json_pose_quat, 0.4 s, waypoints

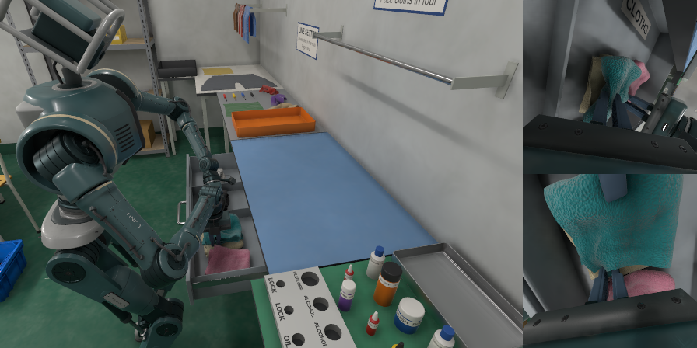R 338 -61 716, -1 5 -100, 100 -1 -1, 10. L 366 49 740, 9 -73 -68, 9 -67 73, 10. Base. Camera 327 -861 1472, 18 83 -52, 98 -22 0
{"right": {"position": [0.338, -0.061, 0.716], "rotation": [0.019, -0.710, -0.704, -0.013], "gripper": 0.010}, "left": {"position": [0.366, 0.049, 0.740], "rotation": [0.400, 0.915, 0.057, 0.022], "gripper": 0.010}, "base": [0.000, 0.000, 0.000]}

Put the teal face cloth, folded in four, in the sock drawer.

{"right": {"position": [0.327, -0.061, 0.718], "rotation": [0.020, -0.710, -0.704, -0.012], "gripper": 0.008}, "left": {"position": [0.366, 0.046, 0.741], "rotation": [0.404, 0.913, 0.054, 0.022], "gripper": 0.008}, "base": [0.000, 0.000, 0.001]}
